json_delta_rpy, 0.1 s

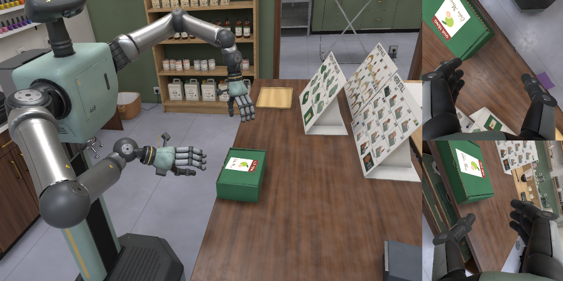R 475 -79 186, 82 34 -46, 55 -25 79, 64, tips 0 -41 145, 23 40 147, 0 40 147, -23 40 147. L 563 298 184, 11 -23 -97, -66 71 -25, 109, tips 0 64 145, 23 -62 147, 0 -62 147, -23 -63 147. Base. Camera 761 -896 819, -23 82 -53, 97 22 -8

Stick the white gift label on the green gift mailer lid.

{"done": true}
